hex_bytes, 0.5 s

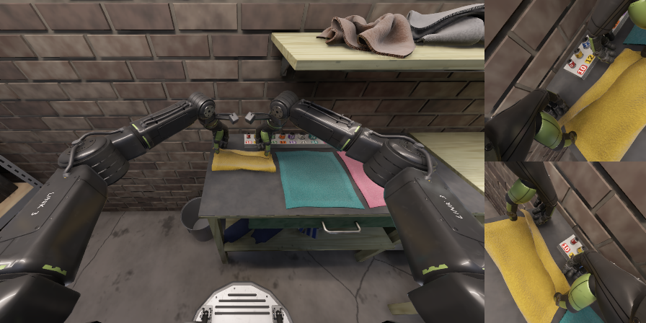R 85 431 496, 6 98 -21, -33 21 92, 40, tips 15 19 124, 21 75 125, 4 75 125, -13 75 122, -28 76 109. L -91 443 522, -8 98 -19, -34 -21 -92, 42, tips 15 -19 125, 21 -77 126, 4 -75 125, -13 -75 122, -27 -77 109. Base. Head 0 45. Camera 1279, 0 71 70, 100 0 0

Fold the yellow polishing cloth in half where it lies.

8467718A080080080094A8008008008008008008008008008008008008008008008378B47578008008009478008008008008147F4800800800800800800800800800800800800800800
